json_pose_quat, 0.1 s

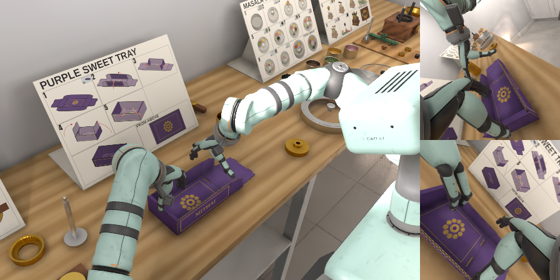R 519 -37 79, -23 1 -97, 97 -2 -23, 81, tips 13 -31 89, 18 110 90, 3 111 91. L 520 102 83, 3 -2 -100, -21 98 -3, 70, tips 13 2 104, 18 -81 105, 3 -80 105. Base. Camera 45 518 784, 51 -58 -64, -72 -69 4
{"right": {"position": [0.519, -0.037, 0.079], "rotation": [0.083, -0.709, -0.696, 0.078], "gripper": 0.081, "thumb": [0.013, -0.031, 0.089], "index": [0.018, 0.110, 0.090], "middle": [0.003, 0.111, 0.091]}, "left": {"position": [0.520, 0.102, 0.083], "rotation": [0.012, -0.108, 0.994, -0.012], "gripper": 0.070, "thumb": [0.013, 0.002, 0.104], "index": [0.018, -0.081, 0.105], "middle": [0.003, -0.080, 0.105]}, "base": [0.000, 0.000, 0.000]}

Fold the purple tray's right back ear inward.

{"right": {"position": [0.519, -0.037, 0.078], "middle": [0.003, 0.110, 0.090]}, "left": {"position": [0.520, 0.088, 0.082], "rotation": [0.018, -0.160, 0.987, -0.004], "index": [0.017, -0.081, 0.105], "middle": [0.003, -0.081, 0.105]}}
